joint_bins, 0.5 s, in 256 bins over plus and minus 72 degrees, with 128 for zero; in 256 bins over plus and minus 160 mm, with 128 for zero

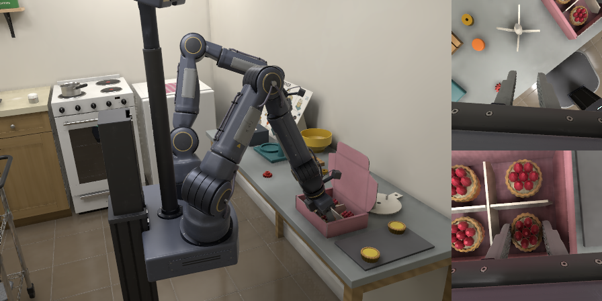R joints -41 50 -37 118 -71 -5 82, 481 -117 32, 42 4 -91, 9 -100 0, 44. L joints -10 14 -1 102 -15 58 -25, 456 187 242, 16 -13 -98, -64 -77 0, 30. Torso joints 527. Base. Camera -111 -1188 786, 21 90 -38, 97 -25 -5

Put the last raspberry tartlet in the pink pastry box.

124 134 121 128 135 121 125 132 128 128 128 128 128 128 128 69 128 128 128 128
